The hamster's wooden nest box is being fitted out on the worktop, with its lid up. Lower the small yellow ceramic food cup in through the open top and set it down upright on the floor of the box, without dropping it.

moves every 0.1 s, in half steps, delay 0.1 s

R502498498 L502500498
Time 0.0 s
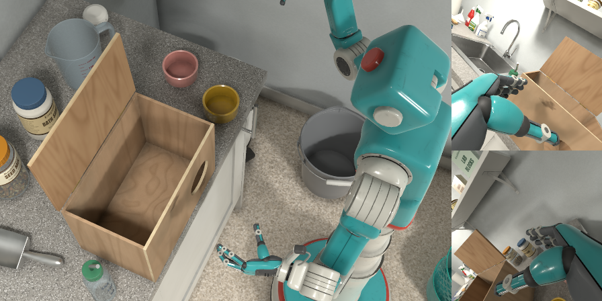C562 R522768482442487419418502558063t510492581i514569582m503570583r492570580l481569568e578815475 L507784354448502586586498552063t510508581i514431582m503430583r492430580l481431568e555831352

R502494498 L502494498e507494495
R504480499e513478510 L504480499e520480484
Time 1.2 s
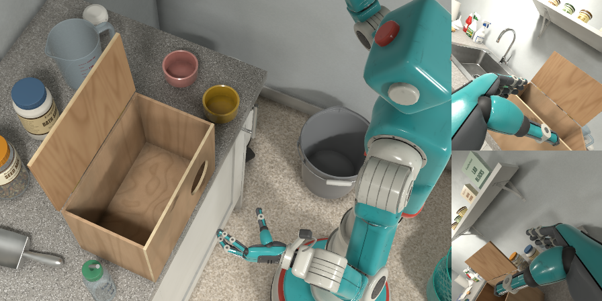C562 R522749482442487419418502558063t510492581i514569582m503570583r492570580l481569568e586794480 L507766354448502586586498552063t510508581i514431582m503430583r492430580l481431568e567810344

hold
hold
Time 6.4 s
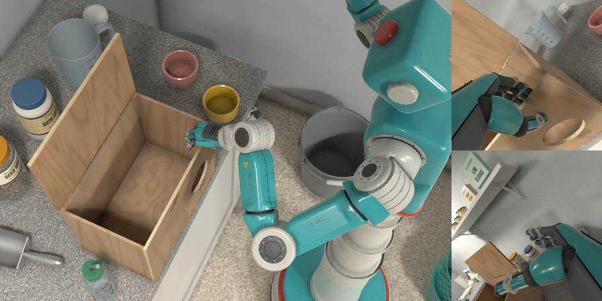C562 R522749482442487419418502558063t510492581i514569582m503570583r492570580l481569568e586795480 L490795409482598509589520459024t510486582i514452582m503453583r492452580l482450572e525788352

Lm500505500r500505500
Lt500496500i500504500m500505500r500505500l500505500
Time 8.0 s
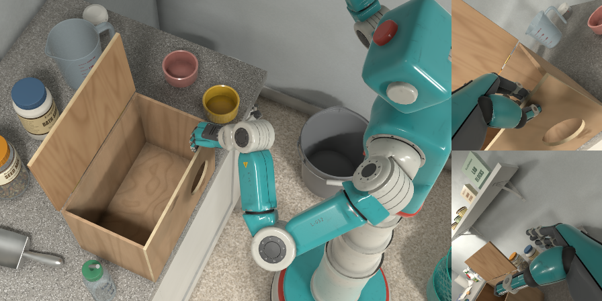C562 R522749482442487419418502558063t510492581i514569582m503570583r492570580l481569568e586795480 L490795409482598509589520458001t510475582i513465582m504465583r492464581l481463572e525788352

L507492495m500510494l502504499
L509492491500502500500
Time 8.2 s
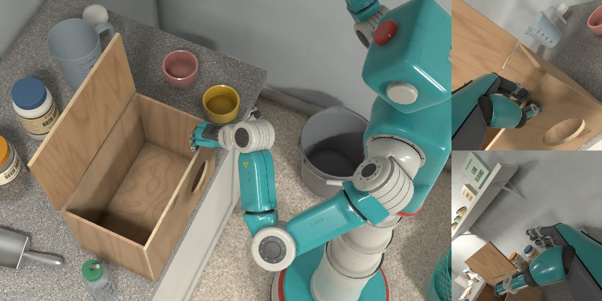C562 R522749482442487419418502558063t510492581i514569582m503570583r492570580l481569568e586795480 L491795409482598508589520458001t510476582i513465582m503465583r492464581l481463572e525788352

L514494486500506500500
L519496480502510500500
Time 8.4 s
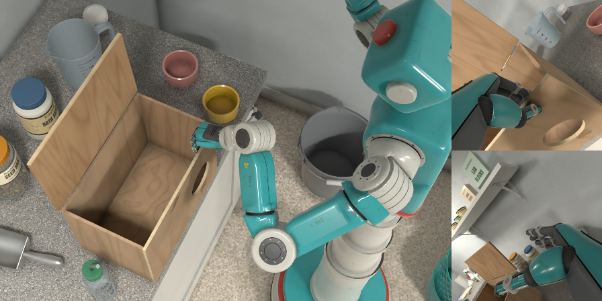C562 R522749482442487419418502558063t510492581i514569582m503570583r492570580l481569568e586795480 L492795408482598509588520456000t510476582i513465582m501465583r492465581l481463573e526788350

L521494477502510500500
L523494477500512500500
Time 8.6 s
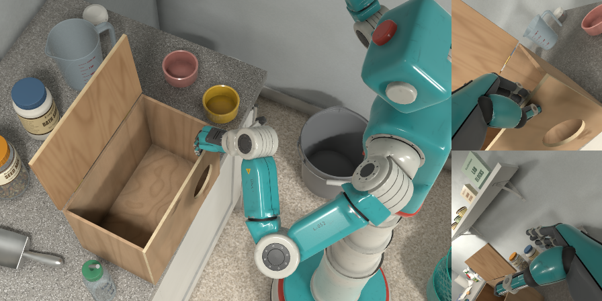C562 R522749482442487419418502558063t510492581i514569582m503570583r492570580l481569568e586795480 L493794406483598510586520453000t510476582i513465582m501465583r492465581l481463573e527787346

L523496477500512500500
L521496477500512502500
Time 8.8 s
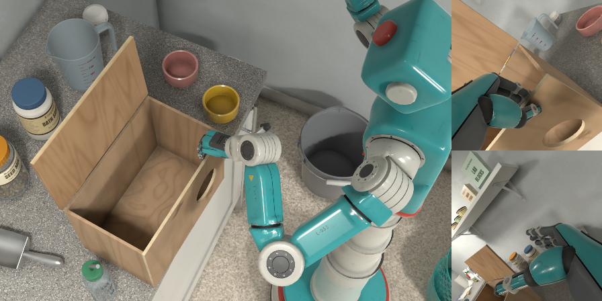C562 R522749482442487419418502558063t510492581i514569582m503570583r492570580l481569568e586795480 L495795404484598511583520448000t510476582i513465582m501465583r492465581l481463573e529786343

L521496477500512502500
L521496475500512500500
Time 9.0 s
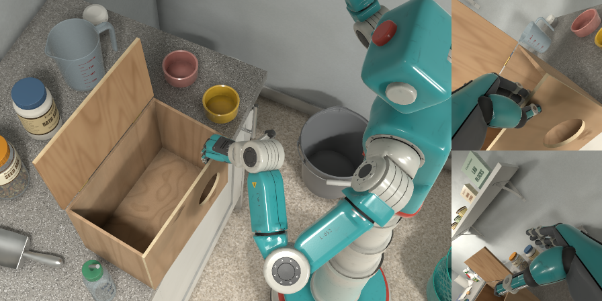C562 R522749482442487419418502558063t510492581i514569582m503570583r492570580l481569568e586795480 L497795401483598512581520445000t510475582i513465582m501465583r492465581l481464572e531785339

L521496477500512500500
L519496480500510500500
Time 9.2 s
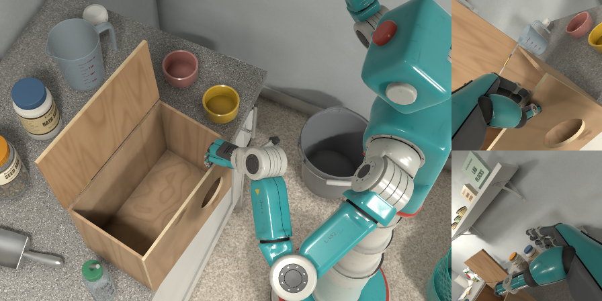C562 R522749482442487419418502558063t510492581i514569582m503570583r492570580l481569568e586795480 L499795399484598512578520441000t510475582i513465582m501465583r492465581l481464572e533782335

L516496484500508500500
L514496488
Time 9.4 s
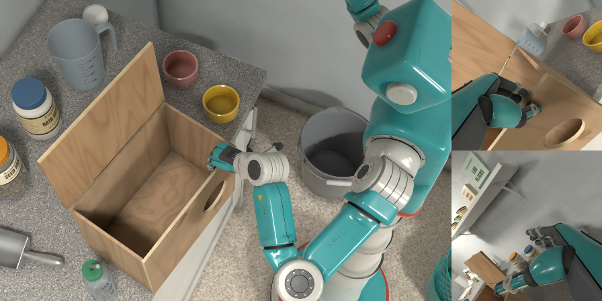C562 R522749482442487419418502558063t510492581i514569582m503570583r492570580l481569568e586795480 L501795397485598513576520438000t510475582i513465582m501465583r492465580l481464572e535780332

L511496491500504500500i500516491l500503499
L507498495
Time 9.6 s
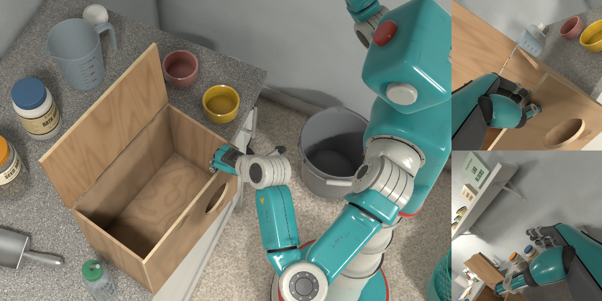C562 R522749482442487419418502558063t510492581i514569582m503570583r492570580l481569568e586795480 L501795396485598513575520437000t510475582i513465582m501465583r492465580l481464572e536779331

L504502497
hold
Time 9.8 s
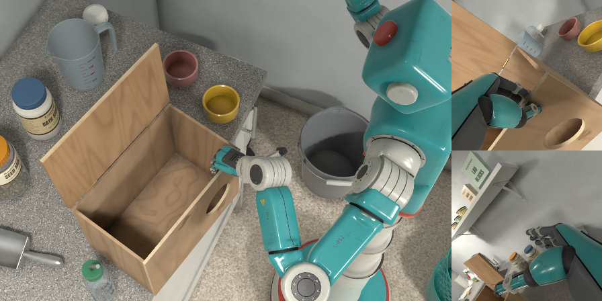C562 R522749482442487419418502558063t510492581i514569582m503570583r492570580l481569568e586795480 L502795396485598513575520437000t510476582i513465582m501466582r492465580l480465572e536779330

Lt504469480l502503499
hold
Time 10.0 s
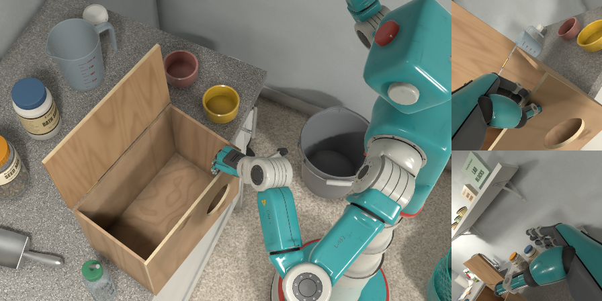C562 R523749482442487419418502558063t510492581i514569582m503570583r492570580l481569568e586794480 L502795396485598513575520437000t510476582i513465582m501466582r492465580l481465572e536779330

hold
hold
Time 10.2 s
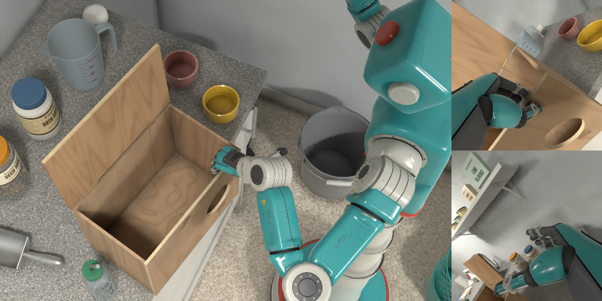C562 R522749482442487419418502558063t510492581i514569582m503570583r492570580l481569568e586794480 L502795396485598513575520437000t510476582i513465582m501466582r492466580l481465572e536779330

Lt501482492i500508496m502505497r500503499l501501500
Lt499500500i500501500m500501500r500500501l500499500
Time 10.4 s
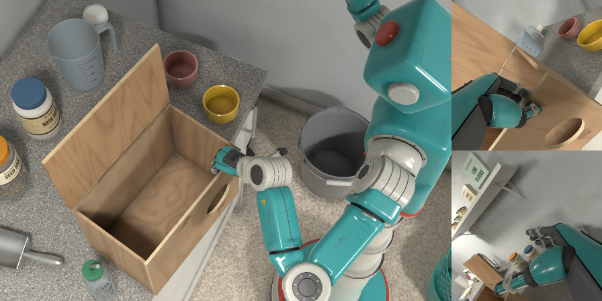C562 R522749482442487419418502558063t510492581i514569582m503570583r492570580l481569568e586794480 L502795396485598513575520437001t510476582i513465582m501466582r492466580l481465572e536779330

Lt500502500i500498500m499498500r500498500l500498500
Lt500504500i500496500m499496500r500495500l500497500
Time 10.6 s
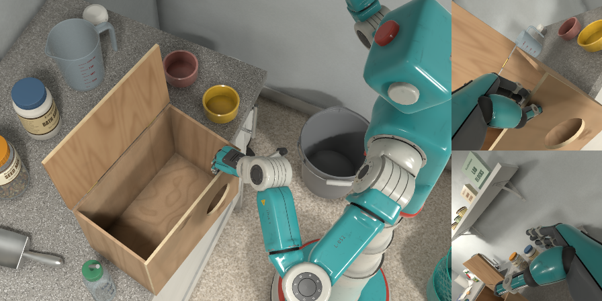C562 R522749482442487419418502558063t510492581i514569582m503570583r492570580l481569568e586794480 L502795396485598513575520437004t510478582i513464583m501465583r492465581l481464572e536779330

Lt500509499i500489499m499488499r500487500l500488500
Lt500511499i500488500m500487500r500490500l500488500
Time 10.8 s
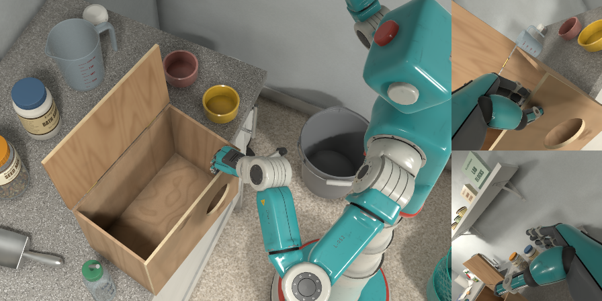C562 R522749482442487419418502558063t510492581i514569582m503570583r492570580l481569568e586794480 L502795396485598513575520437010t510481582i513461582m501461582r492461581l481461573e536779330

Lt500507500l500492500
Lt500502500m501496500r500496499l501495499
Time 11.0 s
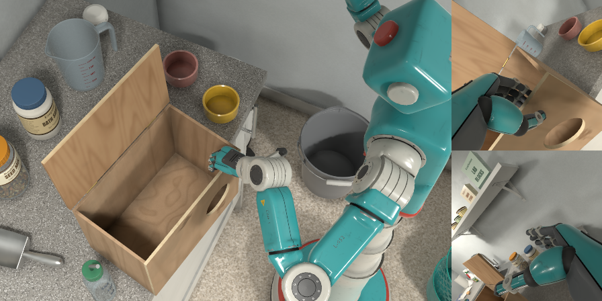C562 R522749482442487419418502558063t510492581i514569582m503570583r492570580l481569568e586794480 L502795396485598513575520437025t510487582i513453582m501452582r492454581l481453572e536779330

Li501499500m502499500
hold
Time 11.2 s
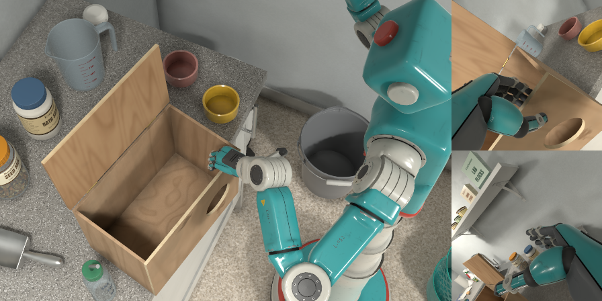C562 R522749482442487419418502558063t510492581i514569582m503570583r492570580l481569568e586794480 L502795396485598513575520437026t510487582i513452582m501451582r492452580l482451572e536779330

L502492498r500499500l500499500
L502476498
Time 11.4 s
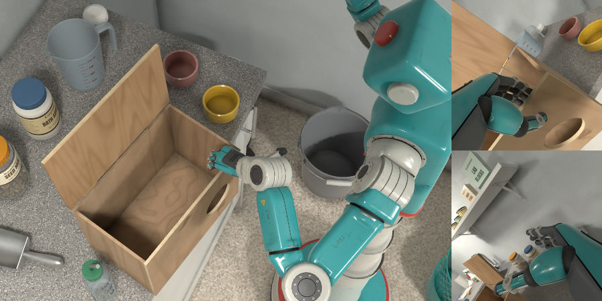C562 R522749482442487419418502558063t510492581i514569582m503570583r492570580l481569568e586794480 L502794396485598513575520437025t510487582i514452582m502451582r492452580l482450572e536779330

L502464498
L504458499
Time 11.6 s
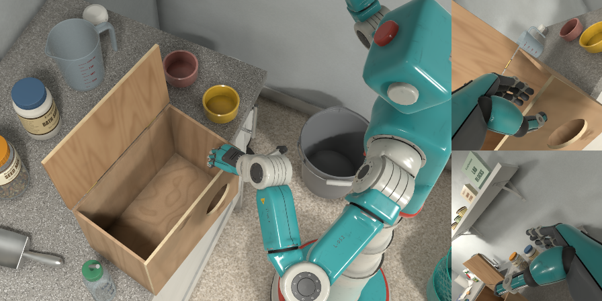C562 R522749482442487419418502558063t510492581i514569582m503570583r492570580l481569568e586794480 L502791396485598513575520437025t510487582i514452582m503451582r492452580l482450572e535778331

L505460509504502502500
L507468525507504505500
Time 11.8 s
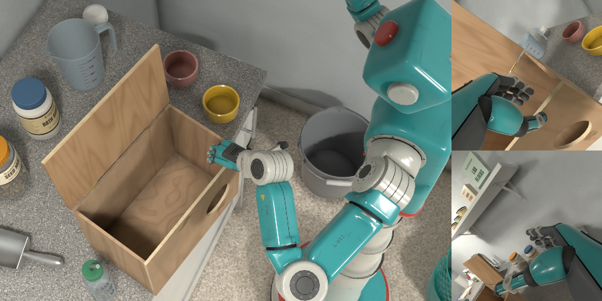C562 R522749482442487419418502558063t510492581i514569582m503570583r492570580l481569568e586794480 L502786397485598514575521437025t510487582i514452582m503451582r492452580l482450572e533778333

L508476547511504507500
L509482572515506512500
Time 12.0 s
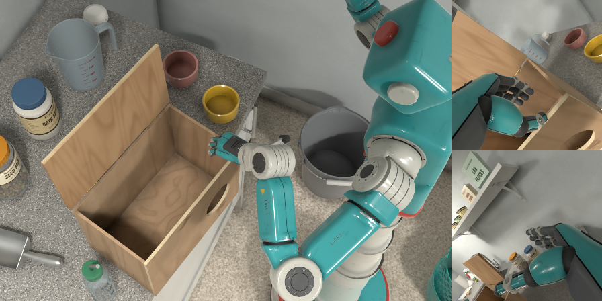C562 R522749482442487419418502558063t510492581i514569582m503570583r492570580l481569568e586794480 L502784401482597518573525436025t510487582i514452582m503451582r492452580l482450572e530780337

L509496588516508514500
L508516596515508512500
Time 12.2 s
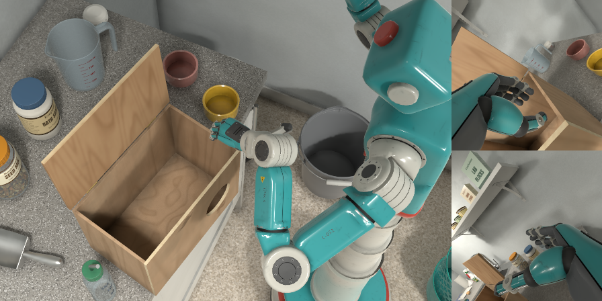C562 R522749482442487419418502558063t510492581i514569582m503570583r492570580l481569568e586794480 L503783411478595524570532436025t510487582i514452582m503451582r492452580l482450572e526784345

L508536596513508510500
L508552592511506509500
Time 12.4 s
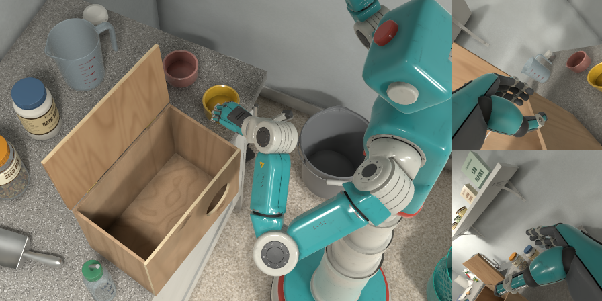C562 R522749482442487419418502558063t510492581i514569582m503570583r492570580l481569568e586794480 L503787421476593529567538436025t510487582i514452582m503451582r492452580l482450572e525789353

L509564584509504509500
L512572576509504509500
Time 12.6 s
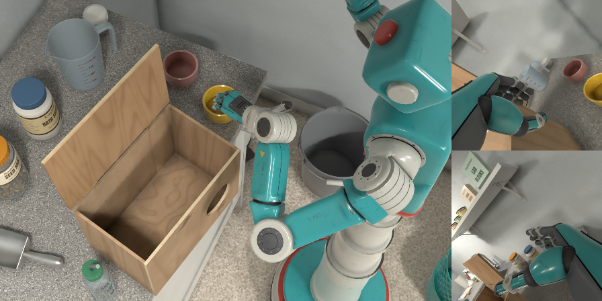C562 R522749482442487419418502558063t510492581i514569582m503570583r492570580l481569568e586795480 L504793431473591532564542436025t510487582i514452582m503451582r492452580l482450572e526794360

L513578570507504509500
L516582567507502511500
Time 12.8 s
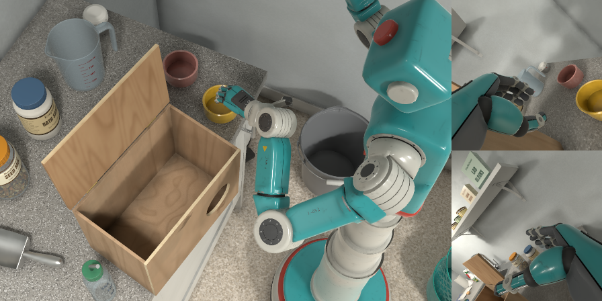C562 R522749483442487419418502558063t510492581i514569582m503570583r492570580l481569568e586795480 L505802439471589535562546436025t510487582i514452582m503451582r492452580l482450572e530799365

L516582561505502511500
L515578552505502509500
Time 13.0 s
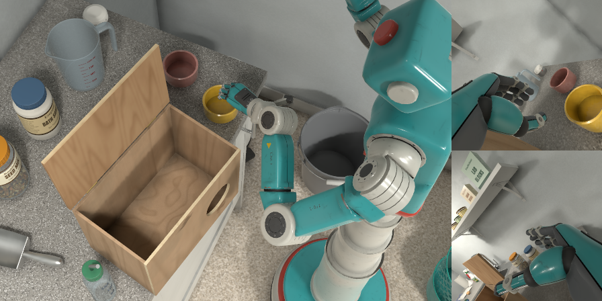C562 R522749483442487419418502558063t510492581i514569582m503570583r492570580l481569568e586795480 L507811446468587537560549437025t510487582i514452582m503451582r492452580l482450572e534804370

L511566540505502509500
L509554527505500507500e521514525
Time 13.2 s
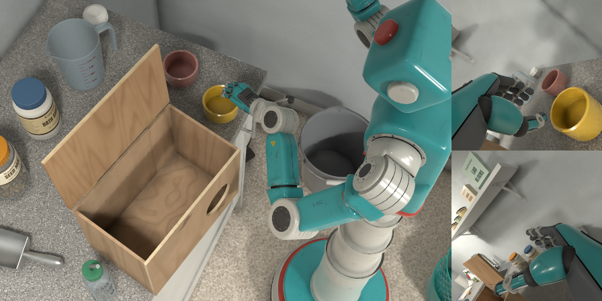C562 R523749483442487419418502558063t510492581i514569582m503570583r492570580l481569568e586794480 L508818451465585539558552437025t510487582i514452582m503451582r492452580l482450572e538807373

L504536515503500504500e512506516
L501514504
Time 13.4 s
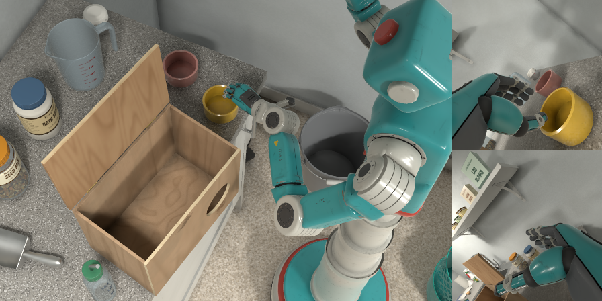C562 R522749483442487419418502558063t510492581i514569582m503570583r492570580l481569568e586794480 L508822453464584540557554438025t510487582i514452582m503451582r492452580l482450572e539808374

hold
hold
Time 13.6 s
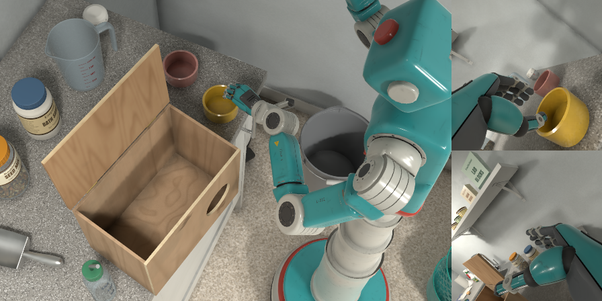C562 R522749483442487419418502558063t510492581i514569582m503570583r492570580l481569568e586794480 L508823453464584540557554438025t510487582i514452582m503451582r492452580l482450572e540808375

hold
hold
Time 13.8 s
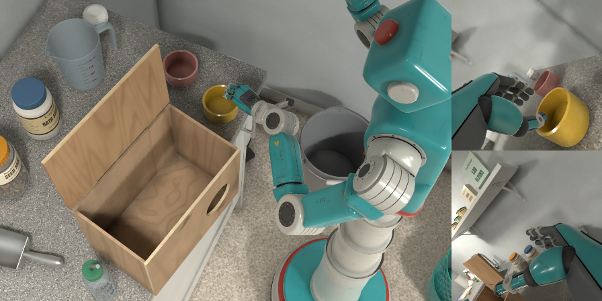C562 R522749483442487419418502558063t510492581i514569582m503570583r492570580l481569568e586794480 L508823453464584540557554438025t510487582i514452582m503451582r492452580l482450572e540808375

hold
hold
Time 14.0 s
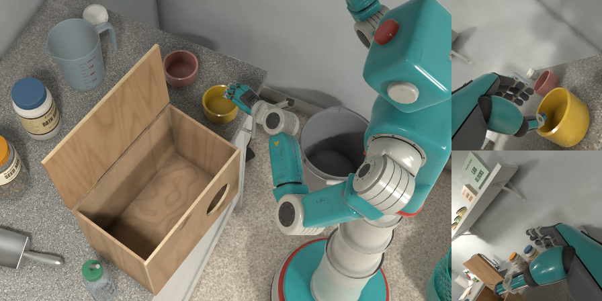C562 R522749483442487419418502558063t510492581i514569582m503570583r492570580l481569568e586794480 L508823453464584540557554438025t510487582i514452582m503451582r492452580l482450572e540808375

hold
L500518500500494500500
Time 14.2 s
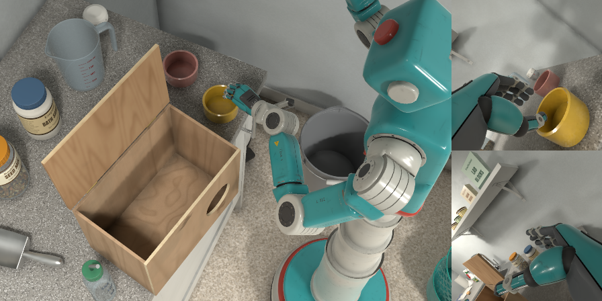C562 R522749483442487419418502558063t510492581i514569582m503570583r492570580l481569568e586794480 L508823453464584540557554438025t510487582i514452582m503451582r492452580l482450572e540808375

L500540502500490500500
L502550502500492500500
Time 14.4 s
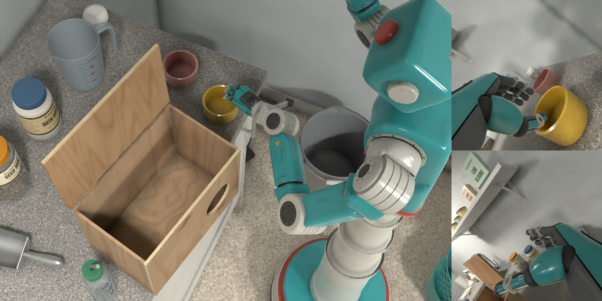C562 R522749483442487419418502558063t510492581i514569582m503570583r492570580l481569568e586794480 L508827454462584538559554440025t510487582i514452582m503451582r492452580l482450572e542809376

L502548498
L501540496500498500500
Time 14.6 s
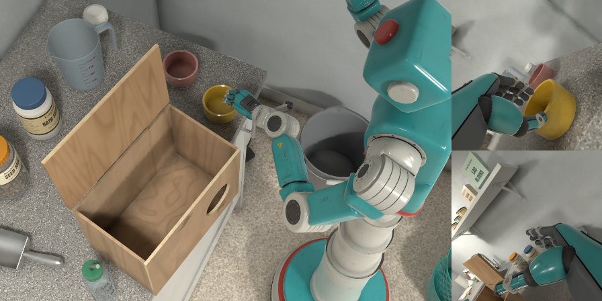C562 R523749483442487419418502558063t510492581i514569582m503570583r492570580l481569568e586794480 L508832454462584538560554441025t510487582i514452582m503451582r492452580l482450572e545810377

L501530496
L502516498
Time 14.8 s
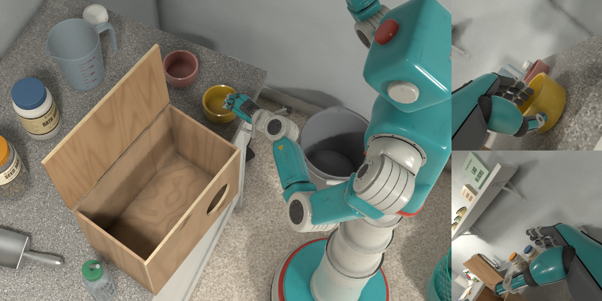C562 R522749483442487419418502558063t510492581i514569582m503570583r492570580l481569568e586794480 L508836454462584538560554441025t510487582i514452582m503451582r492452580l482450572e546811378

hold
hold
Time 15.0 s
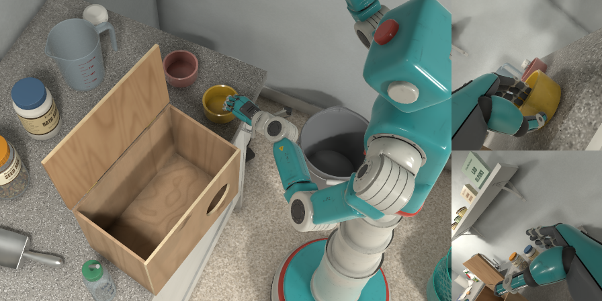C562 R522749483442487419418502558063t510492581i514569582m503570583r492570580l481569568e586794480 L508836454462584538560554441025t510487582i514452582m503451582r492452580l482450572e547811378

L501498496t500496500i500504500m500504500r500505500l500505500
hold
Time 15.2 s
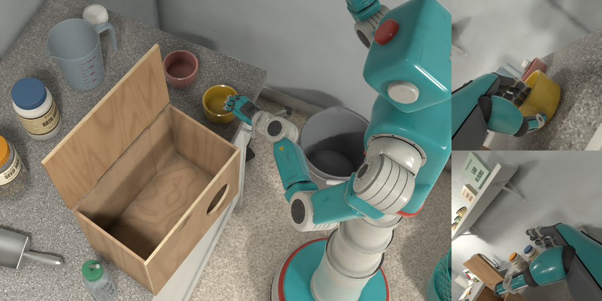C562 R522749483442487419418502558063t510492581i514569582m503570583r492570580l481569568e586794480 L508836454462584538560554441024t510486582i514452582m503452582r492452580l482451572e547811378

Lt500496500m500504500l500505500
Lt500497500i500504500m500504500r500505500l500505500
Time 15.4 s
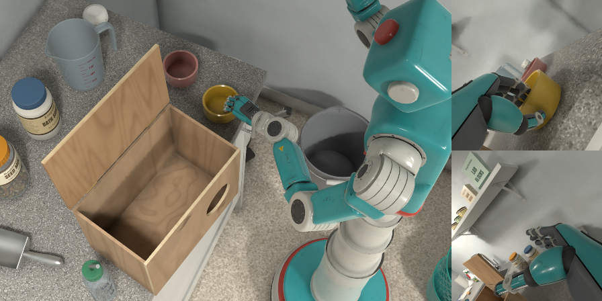C562 R522749483442487419418502558063t510492581i514569582m503570583r492570580l481569568e586794480 L508836454462584538560554441018t510483582i514455582m503455582r492456580l482455572e546811378

Lt500497500m500504500r500505500l500505500
Lt500497500i500503500m500504500l500505500
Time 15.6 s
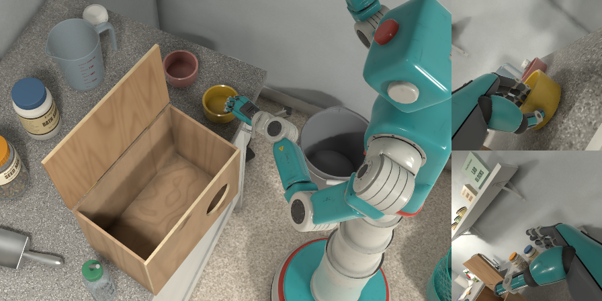C562 R522749483442487419418502558063t510492581i514569582m503570583r492570580l481569568e586794480 L508836454462584538560554441014t510482582i514457582m503457582r492459580l482458572e546811378

Lt500497500i500504500m500504500r500505500l500505500
Lt500497500m500504500r500505500l500499500
